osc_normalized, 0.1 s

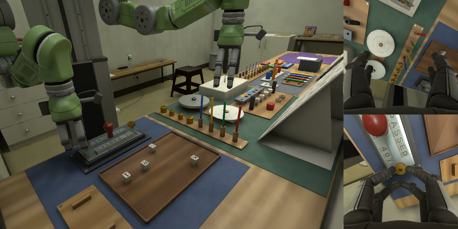R 364 -92 863, 0 0 -100, 99 -12 0, 19, tips 18 -17 147, 18 18 147, -18 6 142, -18 -6 143. L 465 364 996, 0 0 -100, 57 -82 0, 126, tips 18 74 147, 18 -74 147, -18 -74 147, -18 74 147. Base. Camera 883 -100 1172, -76 46 -45, 53 85 -3

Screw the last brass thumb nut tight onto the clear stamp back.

[-0.002, 0.002, -0.002, -0.001, 0.000, -0.025, 0.95, 0.000, 0.000, 0.000, 0.000, 0.000, 0.000, 0.000, 0.000, 0.000, 0.000, 0.000, 0.000, 0.000, 0.000, 0.000, 0.000, 0.000, 0.000, -1.00, 0.000, 0.000, 0.000, 0.000, 0.000, 0.000, 0.000, 0.000, 0.000, 0.000, 0.000, 0.000, 0.000, 0.000, 0.000]
